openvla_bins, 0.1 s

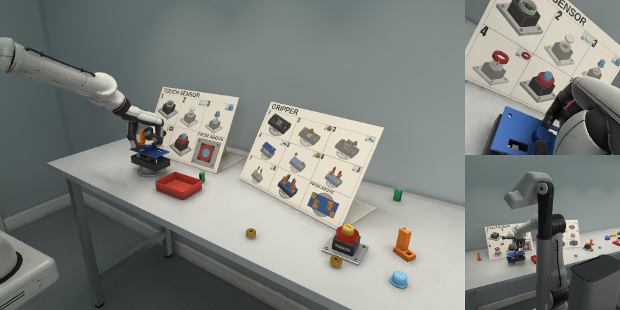R -308 -19 1216, 6 91 41, 77 -30 56, 11, tips 24 44 154, 25 88 156, 9 64 89, -15 60 80, -31 60 72. Base. Camera 521, -1 -93 -37

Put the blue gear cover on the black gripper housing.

128 130 129 128 128 128 0 128 128 128 128 128 128 128 128 128 128 128 128 128 128 128 128 128 128
